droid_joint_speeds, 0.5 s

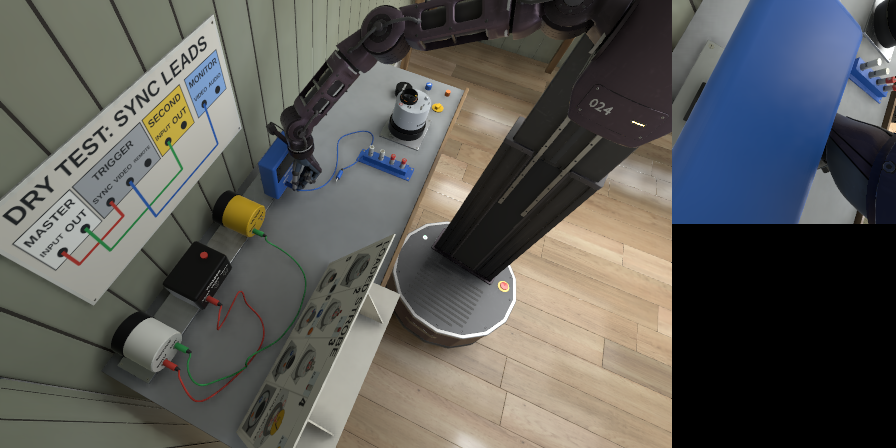R joints 37 65 -82 48 -64 50 -25, 361 -517 833, 61 5 -79, -78 20 -59, 0, tips 11 33 105, 19 49 107, 6 41 105, -8 36 47, -18 35 43. Torso joints 819. Base. Camera 784 -125 1644, -42 -26 -87, -59 81 5

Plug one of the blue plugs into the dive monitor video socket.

[0.00, 0.10, -0.06, 0.31, -0.12, -0.12, 0.25, 1.00, -0.004, -0.050, 0.020, 0.007, 0.035, 0.010, 0.003, 0.036, 0.011, 0.001, -0.001, 0.010, -0.001, -0.001, 0.005, 0.000, 0.000, -0.001, -0.001]
